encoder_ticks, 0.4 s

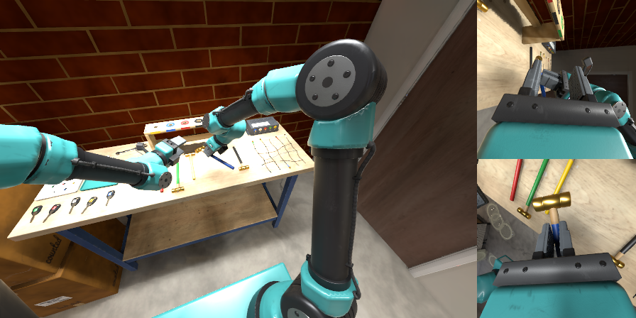R joints -18 27 109 12 22 -31, 604 -77 157, 34 50 -80, 61 -76 -21, 13. L joints -20 24 131 -24 -44 64, 601 36 223, 73 -66 -17, -11 -36 93, 49. Camera 48 -27 626, 69 -23 -69, -32 -95 0
1841,2351,3288,2184,2299,1699,13,1825,2326,3539,1777,1544,2780,49

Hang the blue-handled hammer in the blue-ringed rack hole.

1842,2324,3259,2467,2292,1354,0,1824,2325,3539,1777,1544,2780,49
